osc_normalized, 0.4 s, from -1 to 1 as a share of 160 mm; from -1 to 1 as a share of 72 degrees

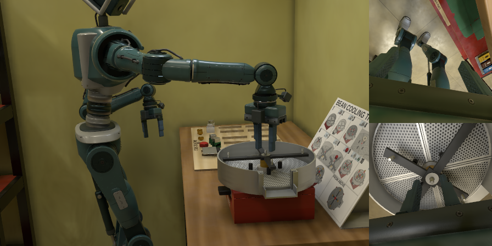R 396 -648 185, 0 0 -100, 51 -86 0, 34. L 227 156 37, 0 -24 -97, 44 -87 22, 110. Base. Camera -131 -1695 549, 26 94 -24, 96 -28 -5

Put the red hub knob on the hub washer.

[0.012, 0.565, 0.112, 0.002, 0.004, -0.013, 0.32, 0.000, 0.000, 0.000, 0.000, 0.000, 0.000, -1.00, 0.000, 0.000, 0.000]
